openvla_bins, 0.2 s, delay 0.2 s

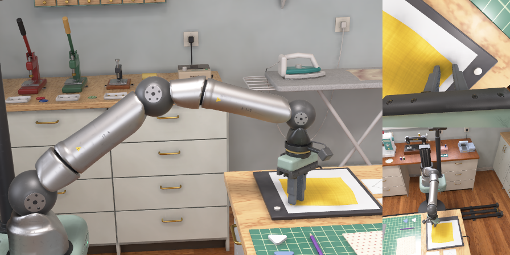R 271 181 1473, 1 95 30, -73 22 -65, 23. Base. Camera 1554, -3 -95 -30

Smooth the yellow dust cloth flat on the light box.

125 129 126 130 129 125 95 128 128 128
